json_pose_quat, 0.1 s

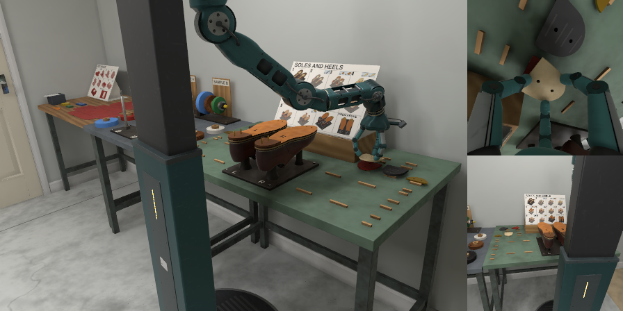R 599 -192 62, -13 0 -99, -98 -13 13, 56, tips 0 -35 153, 32 19 152, -32 19 153. Base. Camera -524 -900 553, 54 76 -35, 80 -60 -6
{"arm": {"position": [0.599, -0.192, 0.062], "rotation": [0.042, 0.750, -0.658, -0.050], "gripper": 0.056, "thumb": [0.000, -0.035, 0.153], "index": [0.032, 0.019, 0.152], "middle": [-0.032, 0.019, 0.153]}, "base": [0.000, 0.000, 0.000]}

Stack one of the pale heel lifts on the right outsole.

{"arm": {"position": [0.598, -0.193, 0.063], "gripper": 0.041, "thumb": [0.000, -0.024, 0.150], "index": [0.019, 0.012, 0.148], "middle": [-0.019, 0.011, 0.149]}, "base": [-0.060, 0.000, 0.014]}
